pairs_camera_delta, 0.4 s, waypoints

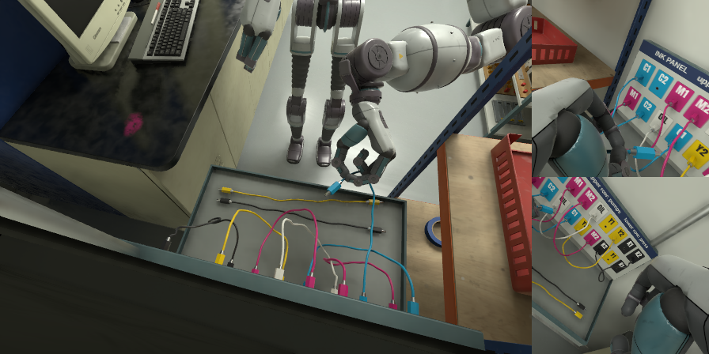R -31 -267 597, -24 44 86, -25 83 -50, 16, tips 24 33 133, 25 84 136, 9 55 93. L 176 5 578, -50 80 34, -72 -60 35, 0, tips 26 -48 134, 28 -65 136, 9 -56 79. Base. Camera 1539, -7 -46 -88

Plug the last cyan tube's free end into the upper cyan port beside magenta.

R: position x=+0 y=+0 z=+0 grip=+1 thumb thumb_x=+0 thumb_y=+0 thumb_z=+0 index index_x=+0 index_y=+1 index_z=-1 middle middle_x=+0 middle_y=+0 middle_z=+0 | L: position x=+41 y=+99 z=-59 rotation rx=-2.3 ry=-14.9 rz=-22.1 thumb thumb_x=+3 thumb_y=-27 thumb_z=-18 index index_x=+6 index_y=+25 index_z=-19 middle middle_x=+0 middle_y=+0 middle_z=+0 | base forward=+0 left=+0 turn_left=+0.0
